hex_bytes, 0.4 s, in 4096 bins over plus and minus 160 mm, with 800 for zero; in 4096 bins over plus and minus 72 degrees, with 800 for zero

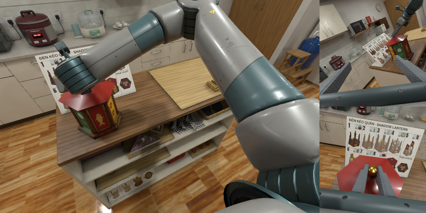R -296 337 476, -41 57 72, 87 0 49, 25. L -609 289 63, 24 7 97, 92 31 -25, 128. Base. Head -28 45. Camera 581, 0 70 71, 100 0 0

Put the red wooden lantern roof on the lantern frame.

7A07F883A7FF7FC800D9B800800800800800800000800800800800800
